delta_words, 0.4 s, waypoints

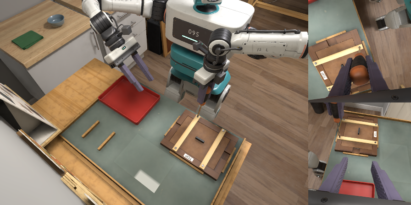R -49 567 509, 54 74 -40, -59 0 -80, 54. L 180 614 470, 0 100 0, 75 0 66, 29. Base. Camera 798, -2 81 59, 100 2 0

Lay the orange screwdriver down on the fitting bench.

R right 0 tipaway 0 L left 9 up 24 tipaway 1 cw 4 tipleft 2 close 29 B500500500
